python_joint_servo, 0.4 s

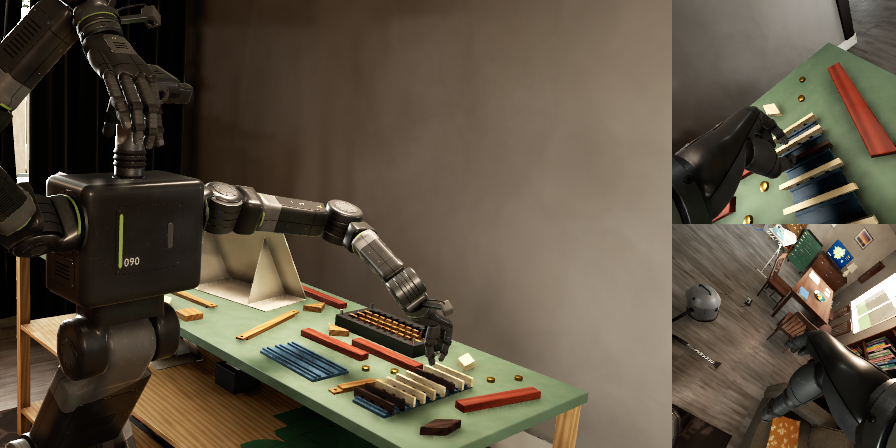R joints 131 42 -68 77 -93 114 -145, 423 -272 1470, 0 0 -100, 100 0 0, 96, tips 15 -12 123, 21 106 124, 4 106 125, -13 107 122, -28 104 102. L joints 66 74 -83 92 43 -88 113, 416 573 936, 1 8 -100, -5 -100 -8, 8, tips 15 -30 125, 16 -63 126, 6 -44 74, -10 -40 66, -21 -39 60. Torso joints 373. Base. Camera 1371 -877 1572, -66 73 -19, 73 68 7
right.servo_j([2.278, 0.740, -1.192, 1.350, -1.620, 1.990, -2.533])
right.gripper.move(0.096)
right.move_thumb(0.015, -0.012, 0.123)
right.move_index(0.021, 0.106, 0.124)
right.move_middle(0.004, 0.106, 0.125)
right.move_ring(-0.013, 0.107, 0.122)
right.move_little(-0.028, 0.104, 0.102)
left.servo_j([1.150, 1.283, -1.452, 1.612, 0.748, -1.540, 1.974])
left.gripper.move(0.008)
left.move_thumb(0.015, -0.030, 0.125)
left.move_index(0.016, -0.063, 0.126)
left.move_middle(0.006, -0.044, 0.074)
left.move_ring(-0.010, -0.040, 0.066)
left.move_little(-0.021, -0.039, 0.060)
torso.move(0.373)
base.move(0.000, 0.000, 0.000)

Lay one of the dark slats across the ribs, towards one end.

left.servo_j([1.145, 1.277, -1.454, 1.604, 0.745, -1.533, 1.977])
left.move_thumb(0.015, -0.031, 0.124)
left.move_little(-0.021, -0.039, 0.059)
base.move(0.000, 0.000, -0.001)
